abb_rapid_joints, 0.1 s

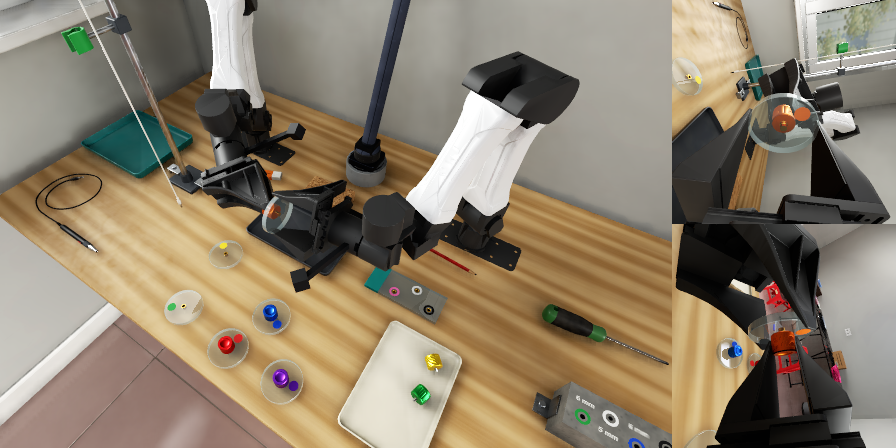R joints 34 -12 149 -35 74 102, 339 -2 187, 62 76 -20, 33 -2 94, 24. L joints 24 2 151 -60 23 -114, 344 19 187, -1 -100 -2, -36 -1 93, 69. Camera 618 312 634, -53 -35 -77, -54 84 -1
T_ROB_R: MoveAbsJ [34.3,-12.3,148.9,-34.6,73.8,101.9], vmax, fine, tool0;
T_ROB_R: g_MoveTo 23.8;
T_ROB_L: MoveAbsJ [24.2,2.2,150.7,-60.1,23.4,-113.8], vmax, fine, tool0;
T_ROB_L: g_MoveTo 68.6;

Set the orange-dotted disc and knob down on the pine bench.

T_ROB_R: MoveAbsJ [34.2,-12.3,148.9,-34.6,73.8,101.9], vmax, fine, tool0;
T_ROB_R: g_MoveTo 13.8;
T_ROB_L: MoveAbsJ [24.1,2.2,150.7,-60.1,23.4,-113.8], vmax, fine, tool0;
T_ROB_L: g_MoveTo 75.0;
